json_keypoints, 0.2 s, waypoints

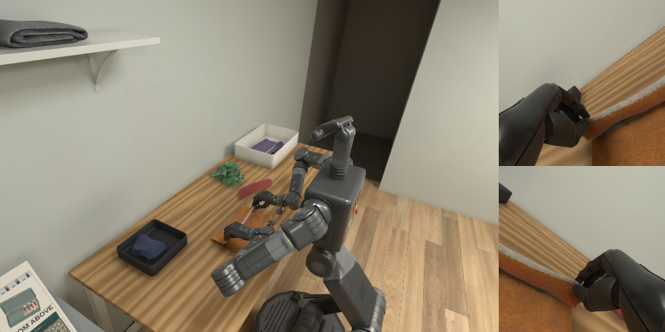R 394 -124 70, 55 0 -84, 84 1 55, 0, tips 21 47 122, 21 62 127, 5 55 125, -12 51 121, -28 53 109. L 390 139 70, 55 1 -84, -84 -1 -55, 0, tips 16 -47 121, 21 -60 126, 3 -56 124, -13 -51 122, -27 -53 109. Base. Camera -153 1007 1052, 41 -76 -50, -87 -50 5
{"right": {"points": [328.5, -124.8, 170.4, 385.8, -124.4, 64.5, 402.5, -124.3, 75.5], "thumb": [20.7, 46.9, 121.7], "index": [20.9, 62.2, 126.6], "middle": [4.8, 54.8, 124.5], "ring": [-12.3, 50.9, 121.4], "little": [-27.8, 53.4, 109.4]}, "left": {"points": [324.8, 138.0, 170.3, 381.9, 139.0, 64.3, 398.6, 139.3, 75.2], "thumb": [15.8, -46.6, 121.2], "index": [21.3, -60.3, 126.2], "middle": [3.4, -55.9, 124.3], "ring": [-12.6, -51.3, 121.9], "little": [-27.3, -53.1, 109.3]}, "base": [0.0, 0.0, 0.000]}

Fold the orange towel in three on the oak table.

{"right": {"points": [309.6, -124.3, 146.4, 372.1, -123.8, 43.4, 388.2, -123.6, 55.2], "thumb": [21.5, 79.6, 100.2], "index": [19.6, 34.0, 114.1], "middle": [5.1, 44.4, 119.2], "ring": [-12.3, 50.8, 121.4], "little": [-27.7, 53.8, 109.4]}, "left": {"points": [306.0, 137.8, 146.4, 368.2, 138.9, 43.3, 384.4, 139.2, 55.0], "thumb": [21.0, -78.5, 100.6], "index": [19.1, -34.4, 114.7], "middle": [5.1, -45.8, 119.6], "ring": [-12.6, -51.2, 121.9], "little": [-27.2, -53.5, 109.3]}, "base": [0.0, 0.1, 0.000]}
